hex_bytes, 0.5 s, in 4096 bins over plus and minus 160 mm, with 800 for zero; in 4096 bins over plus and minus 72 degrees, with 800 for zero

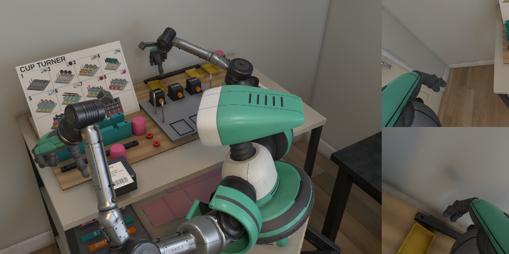R -155 952 1683, 0 100 1, -39 -1 92, 89, tips 15 -5 125, 24 98 125, 6 99 125, -10 40 66, -22 39 59. L -308 697 760, 0 100 0, 92 0 -38, 96, tips 15 12 123, 24 -105 124, 6 -106 125, -10 -40 66, -21 -39 59. Base. Camera 1064, 0 61 80, 100 1 0

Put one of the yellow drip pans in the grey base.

7FA7F29E6800800800130800800800800800800800800800800800800800800800800800800800800800000800800800800800800800800800800800800800800800800800800
